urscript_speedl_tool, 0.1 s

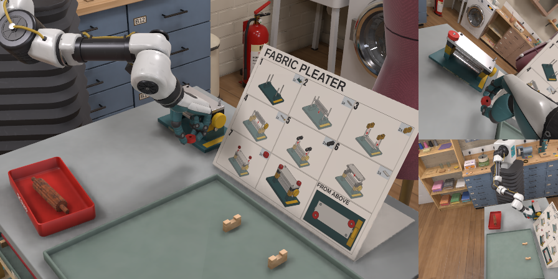R -48 716 1184, 0 100 0, 78 0 62, 18, tips 15 31 124, 24 64 125, 6 65 125, -10 41 57, -21 40 52. Base. Camera 786, 0 52 85, 100 0 0

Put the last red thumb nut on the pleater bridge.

speedl(in_tool([0.025, 0.084, -0.203, 0.00, 0.00, 0.00]), a=5)
rq_move(247)
set_thumb([0.000, 0.000, 0.000])
set_index([0.000, 0.000, 0.000])
set_middle([0.000, 0.000, 0.000])
set_ring([0.000, 0.000, 0.000])
set_little([0.000, 0.000, 0.000])
set_base([0.000, 0.000, 0.00])
